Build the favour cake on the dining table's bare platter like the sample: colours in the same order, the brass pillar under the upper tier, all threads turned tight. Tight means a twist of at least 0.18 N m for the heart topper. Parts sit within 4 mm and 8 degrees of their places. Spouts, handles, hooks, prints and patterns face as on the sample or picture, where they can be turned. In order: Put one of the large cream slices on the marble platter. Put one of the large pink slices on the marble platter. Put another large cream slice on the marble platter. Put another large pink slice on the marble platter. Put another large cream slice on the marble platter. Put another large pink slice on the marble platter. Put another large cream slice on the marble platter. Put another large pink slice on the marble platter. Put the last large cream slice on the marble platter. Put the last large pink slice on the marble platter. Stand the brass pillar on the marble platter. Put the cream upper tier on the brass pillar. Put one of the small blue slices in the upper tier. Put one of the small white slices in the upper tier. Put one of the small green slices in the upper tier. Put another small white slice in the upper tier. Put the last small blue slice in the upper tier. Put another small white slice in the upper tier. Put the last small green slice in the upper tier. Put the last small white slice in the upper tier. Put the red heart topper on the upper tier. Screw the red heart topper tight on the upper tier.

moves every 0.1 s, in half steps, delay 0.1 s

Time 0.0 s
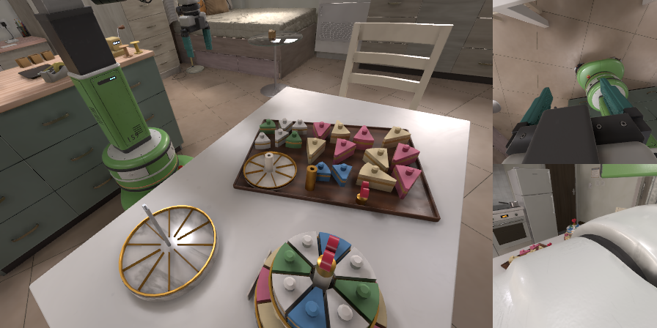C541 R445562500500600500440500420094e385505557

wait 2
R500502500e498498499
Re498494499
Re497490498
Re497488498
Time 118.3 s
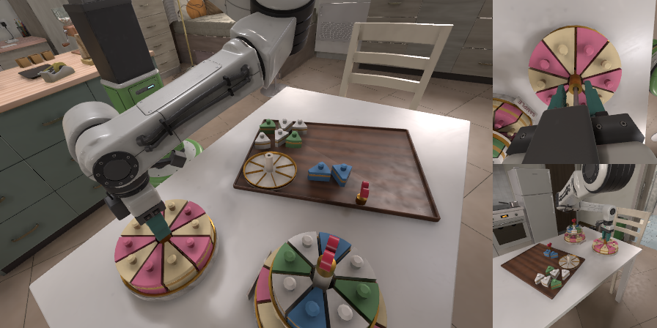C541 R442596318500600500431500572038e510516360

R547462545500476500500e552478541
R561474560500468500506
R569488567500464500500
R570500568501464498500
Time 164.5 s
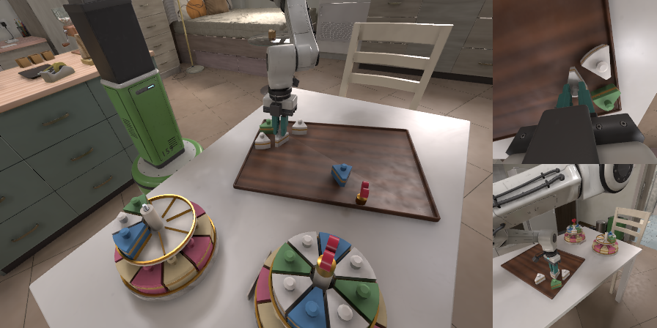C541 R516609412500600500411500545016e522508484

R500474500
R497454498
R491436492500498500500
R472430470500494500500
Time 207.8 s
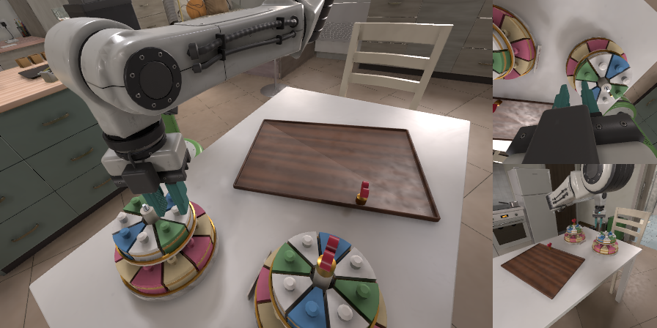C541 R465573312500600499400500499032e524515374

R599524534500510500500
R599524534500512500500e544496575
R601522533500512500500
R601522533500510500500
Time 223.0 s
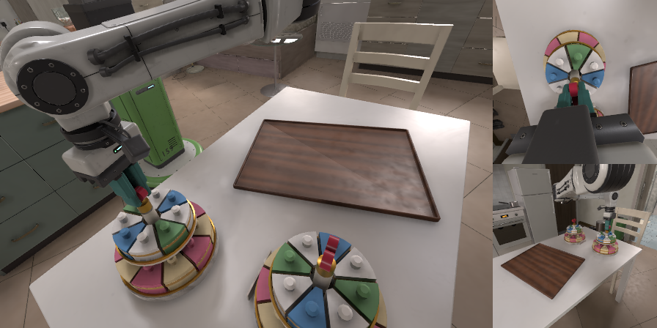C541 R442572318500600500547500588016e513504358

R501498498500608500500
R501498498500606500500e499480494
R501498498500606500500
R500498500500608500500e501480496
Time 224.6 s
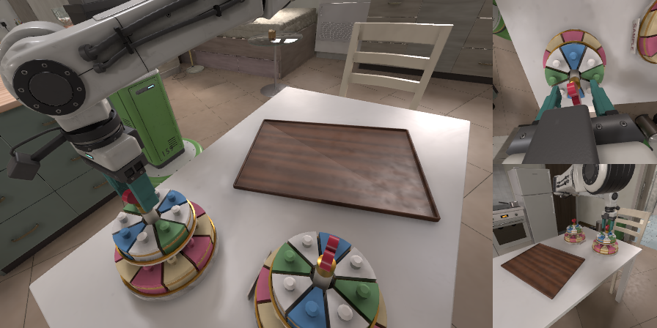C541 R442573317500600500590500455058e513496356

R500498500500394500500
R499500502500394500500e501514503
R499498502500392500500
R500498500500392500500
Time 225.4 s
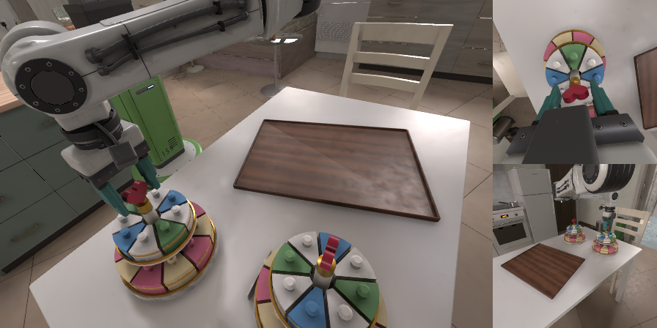C541 R442572318500600500545500589058e513503358

R500500500500394500500
R500500500500394500500
R499500502500392500460e497526508
R499500502500392500460
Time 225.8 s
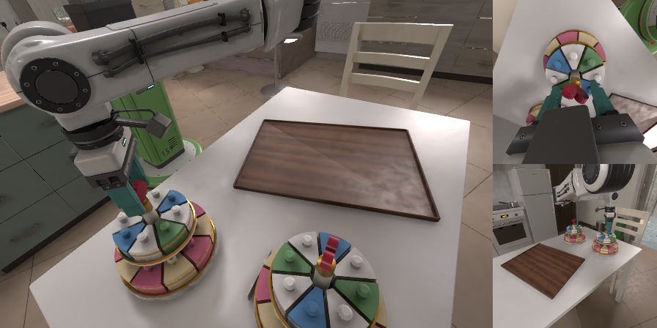C541 R442573317500600500469500595058e513508359

R500500500500400500460e497520505
R500500500500438500500
R500498500500476500460
R500498500500496500460
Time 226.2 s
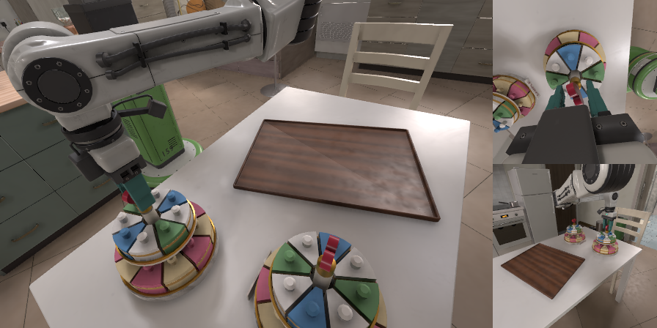C541 R442572318500600500422500562034e513512361

R500500500500500500466
hold
hold
hold
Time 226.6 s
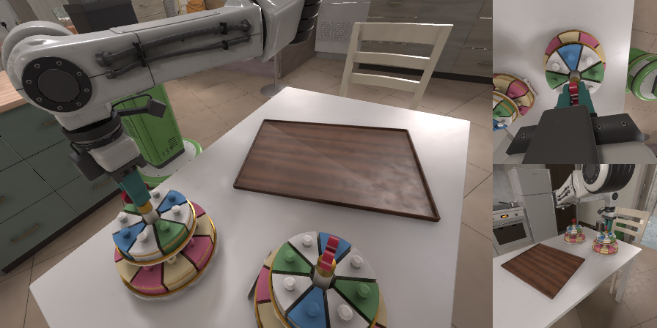C541 R442572318500600500422500562016e513512361

hold
R500500500500544500500
R500500500500588500500
R500500500501606498500e501474491
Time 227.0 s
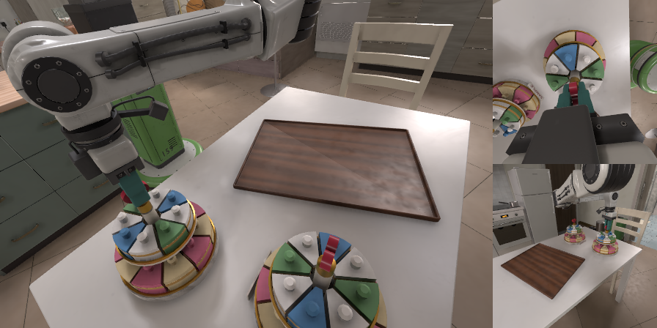C541 R442572318500600500437500577016e513512361

R500500500500606500500
R500500500500606500500e501470491
R500500500500608500500
R500500500500608500500
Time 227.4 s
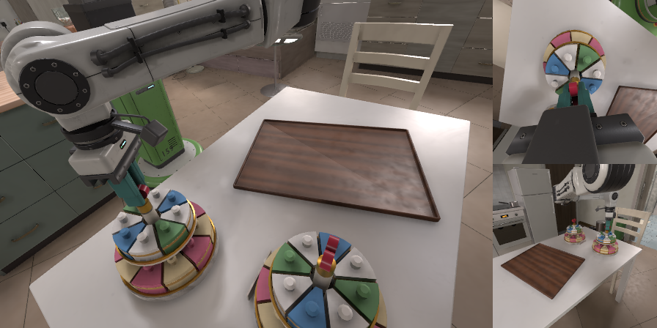C541 R442572318500600500509500600016e513506359

R500500500498608499500e500476493
R500500500498608499500
R500500500500606500500
R500500500500606500500e499482494
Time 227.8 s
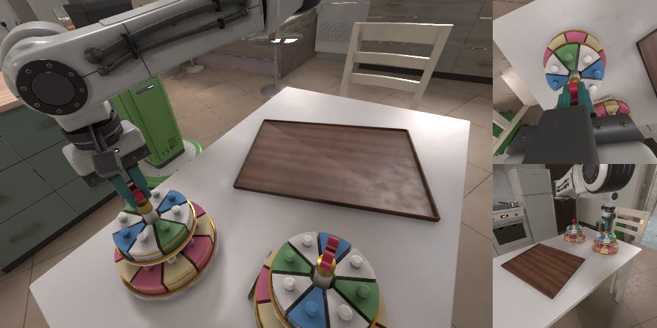C541 R442573318500600500577500564016e513502358

R500500500498608499500
R500500500500608500500
R500500500500608500540e501480496
R500500500500608500540
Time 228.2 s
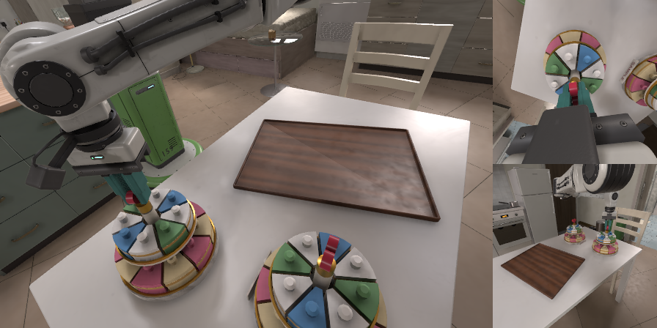C541 R442573318500600500598500481016e513497356

R500500500500600500540
R500500500499562502540
R500500500500524500538
R500498500500504500500
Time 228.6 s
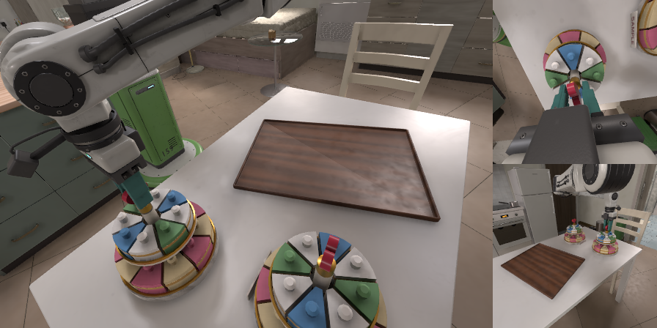C541 R442573317500600500578500438038e513496356

R499498502
hold
R500500500
hold
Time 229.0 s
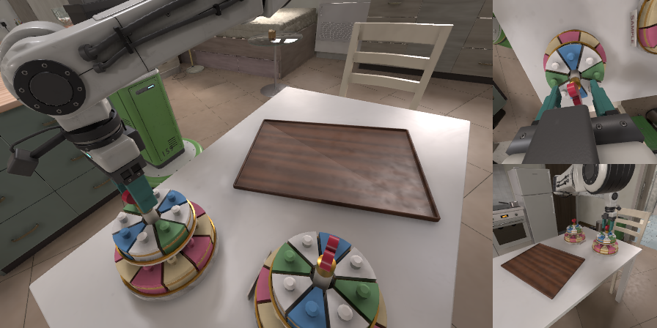C541 R442573317500600500578500438058e513496356

hold
hold
R500500500500456500500e500498500
R500500500500414500500
R499500502500396500500
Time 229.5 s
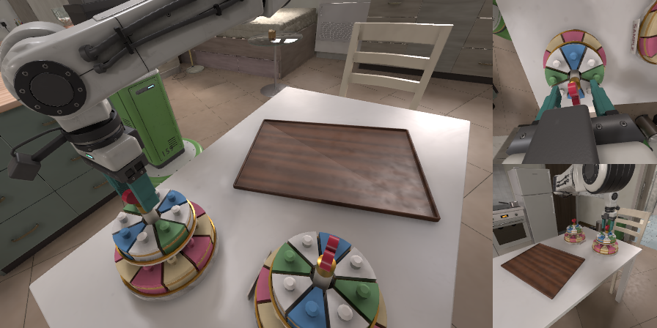C541 R442573317500600500593500464058e513496356

R499500502500394500500e501512503
R500498500500392500500
R500498500500392500500
R500500500500392500500
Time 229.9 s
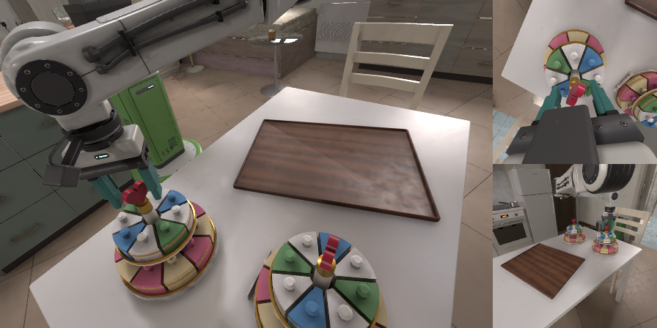C541 R442573318500600500595500531058e513499357

R500500500500392500500e499516504
R502500501501394498500
R500498500501394498500
R500500500500392500500e499518504
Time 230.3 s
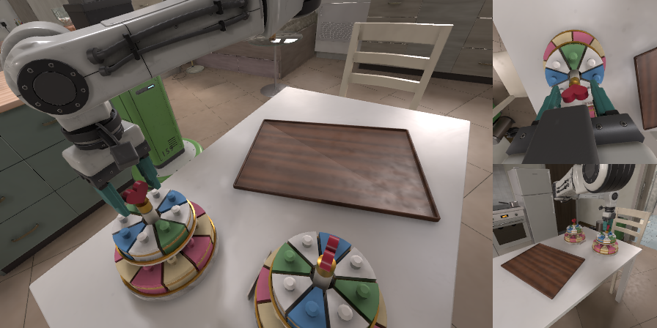C541 R442573318500600500536500593058e513504358

R500500500500392500500
R499500502500394500500
R499500502500394500460
R500500500500392500460e497522505
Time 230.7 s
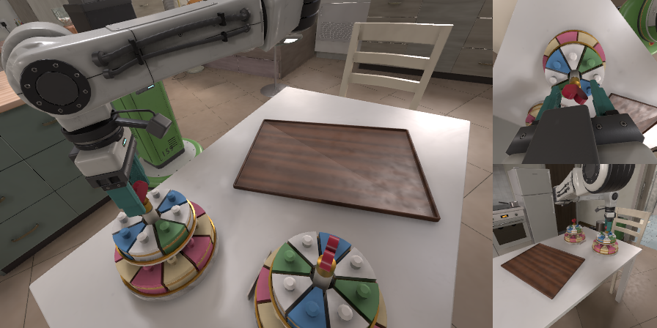C541 R442573318500600500460500591058e513509360

R498498499500400500460
R500498500501436498500
R500500500500476500460
R500500500500496500460
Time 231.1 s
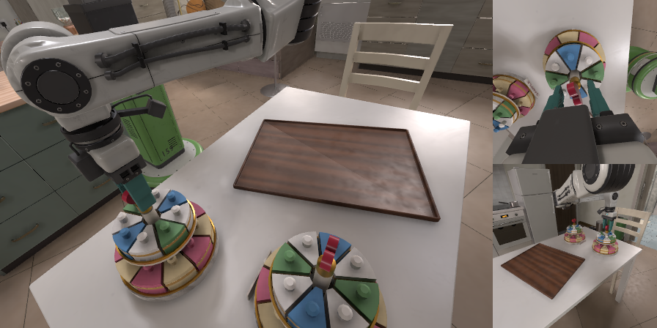C541 R442573318500600500422500562038e513512360

R500500500500502500462
hold
hold
hold
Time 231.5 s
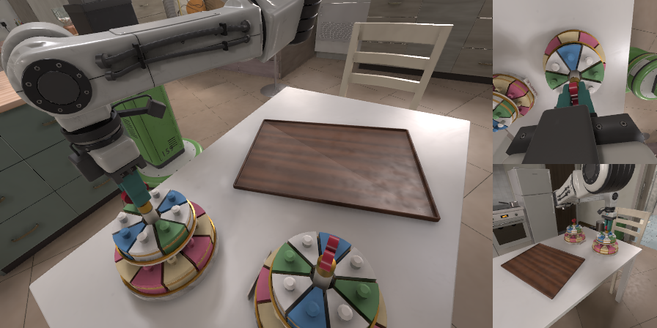C541 R442573318500600500422500563016e513512360

hold
R500500500500542500500
R500500500500586500500e503478495
R500500500500606500500
R500500500500606500500
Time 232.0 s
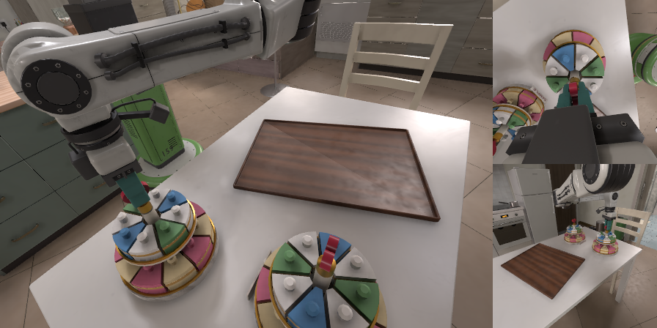C541 R442573318500600500444500583016e513510360

R500500500500606500500e503472492
R500500500500608500500
R500500500500608500500
R500500500500608500500e502476494
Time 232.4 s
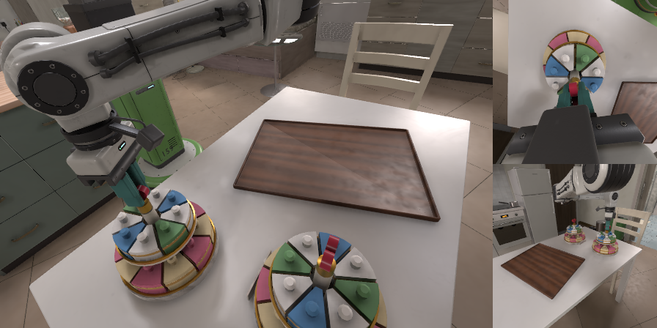C541 R442573318500600500519500598016e513505358

R500500500500608500500
R500500500500606500500
R500500500500606500500e501480496
R500500500500608500500
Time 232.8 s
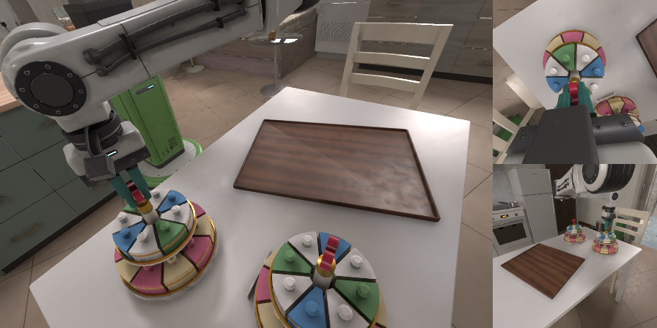C541 R442573318500600500583500556016e513501357

R500500500500608500500
R500500500500608500540e499486497
R500500500500608500540
R500500500500600500540e499486497
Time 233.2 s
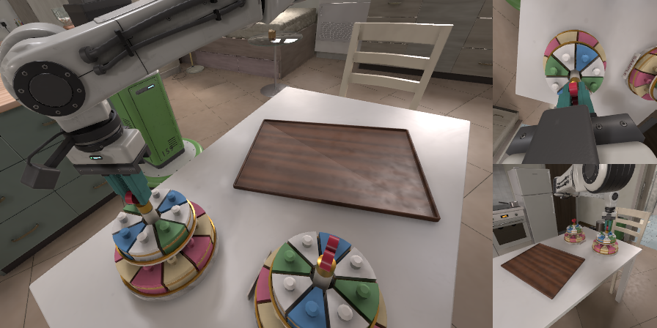C541 R442573318500600500598500481016e513497356

R500498500500562500540
R500498500500524500540
R500500500500504500534
hold
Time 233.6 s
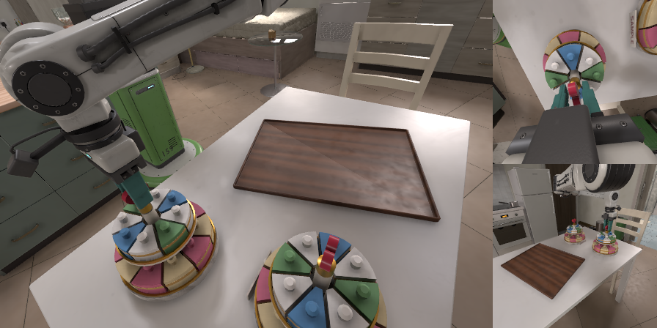C541 R442573318500600500578500437038e513495356

hold
hold
R499498502
hold
